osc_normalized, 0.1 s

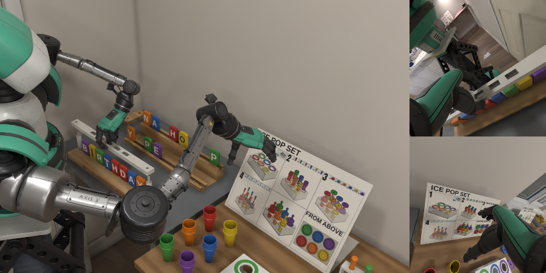R 622 -52 309, 13 11 -99, 99 -4 12, 96, tips 15 -12 123, 21 106 124, 4 106 125, -13 107 122, -28 104 102. L 229 338 161, -3 0 -100, 83 55 -2, 27, tips 15 -25 124, 24 -67 126, 7 -67 125, -10 -42 56, -22 -42 51. Base. Camera 243 -942 993, 22 81 -54, 97 -25 2

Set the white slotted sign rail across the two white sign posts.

[0.000, 0.000, 0.000, 0.000, 0.000, 0.000, -1.00, 0.000, 0.000, 0.000, 0.000, 0.000, 0.000, 0.000, 0.000, 0.000, 0.000, 0.000, 0.000, 0.000, 0.000, 0.000, 0.001, -0.002, -0.017, -0.007, -0.002, 0.007, 0.75, 0.000, 0.000, 0.000, 0.000, 0.000, 0.000, 0.000, 0.000, 0.000, 0.000, 0.000, 0.000, 0.000, 0.000, 0.000, 0.000, 0.000, 0.000]
